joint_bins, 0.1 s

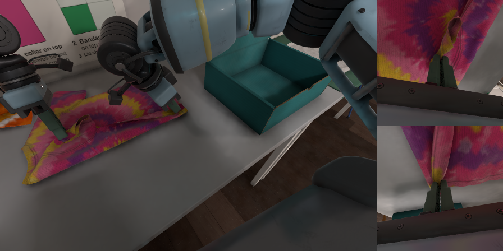R joints 145 17 -111 92 -85 97 -31, 550 -138 27, 8 -42 -90, 98 19 -1, 4. L joints 134 22 -97 67 114 -100 -33, 578 139 31, -33 -6 -94, -93 -17 33, 4. Torso joints 253. Base. Head -25 50. Camera 229 -32 349, 58 -27 -77, -42 -91 0

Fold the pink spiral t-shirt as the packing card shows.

128 126 127 127 128 130 128 14 128 130 128 132 128 129 130 0 128 128 128 128 128 128
